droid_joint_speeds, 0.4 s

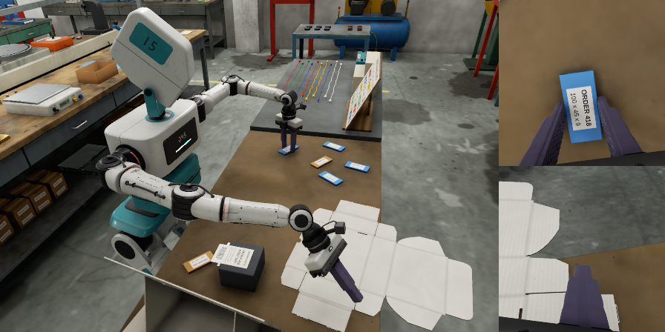R joints 92 14 -105 33 -103 49 -138, 815 -263 879, 65 -15 -74, -22 -98 0, 0. L joints 89 90 -93 99 -91 86 -106, 366 529 814, 0 0 -100, 91 -41 -1, 45. Torso joints 270. Base. Camera 842 -924 1700, -36 76 -54, 92 40 -5

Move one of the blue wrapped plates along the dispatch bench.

[0.00, 0.00, 0.00, 0.00, 0.00, 0.00, 0.00, 1.00, -0.01, 0.00, -0.01, 0.00, 0.00, -0.01, 0.00, 0.50, 0.000, 0.000, 0.000, 0.000]
